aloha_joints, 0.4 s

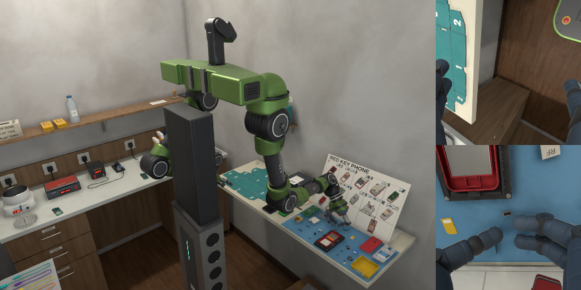R joints -6 9 77 -43 -88 -86, 516 -260 925, 0 -5 -100, -7 100 -5, 10, tips 0 -14 129, 12 13 131, -12 13 131. L joints 8 -56 137 0 -94 0, 160 232 1010, 45 6 -89, -88 -13 -45, 126, tips 0 75 145, 12 -74 147, -12 -74 147. Torso joints 831. Base. Camera -585 -946 1931, 49 77 -41, 83 -55 -6
[0.137, -0.978, 2.392, 0.001, -1.643, 0.005, 1.00, 0.000, 0.075, 0.145, 0.012, -0.074, 0.147, -0.012, -0.074, 0.147, -0.099, 0.150, 1.345, -0.752, -1.535, -1.499, 0.08, 0.000, -0.014, 0.129, 0.012, 0.013, 0.131, -0.012, 0.013, 0.131, 0.831, 0.000, 0.000, 0.000]

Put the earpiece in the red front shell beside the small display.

[0.132, -0.978, 2.392, 0.001, -1.643, 0.009, 1.00, 0.000, 0.075, 0.145, 0.012, -0.074, 0.147, -0.012, -0.074, 0.147, -0.100, 0.142, 1.344, -0.753, -1.520, -1.498, 0.08, 0.000, -0.014, 0.129, 0.012, 0.013, 0.131, -0.012, 0.013, 0.131, 0.831, 0.000, 0.000, 0.000]
